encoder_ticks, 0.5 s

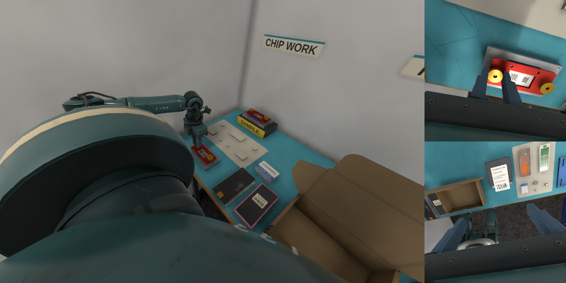R joints 156 47 -126 100 -47 101 -136, 372 -256 406, 0 0 -100, 0 -100 0, 110. L joints -44 77 34 112 -103 84 -164, 313 476 45, 0 0 -100, 2 -100 0, 25. Torso joints 371. Base. Head 52 44. Camera 80 65 501, 45 57 -69, 79 -62 0
3827,2587,618,3191,1512,3200,496,110,1550,2923,2433,3326,879,3006,184,25,371,0,0,2048,2639,2544

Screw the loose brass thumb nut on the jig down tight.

3827,2586,618,3190,1512,3200,496,110,1570,2918,2419,3325,876,3014,464,40,371,0,0,2048,2637,2544
